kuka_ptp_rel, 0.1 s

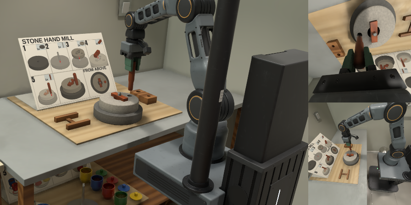R joints 8 18 95 0 66 -7, 512 -62 209, 0 0 -100, 1 100 0, 24. Torso joints 467. Base. Camera -606 943 625, 65 -67 -35, -69 -72 10

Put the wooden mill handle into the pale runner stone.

PTP_REL {A1 -0.07, A2 0.52, A3 0.72, A4 -0.01, A5 -1.23, A6 0.07}
GRIP(0.0)
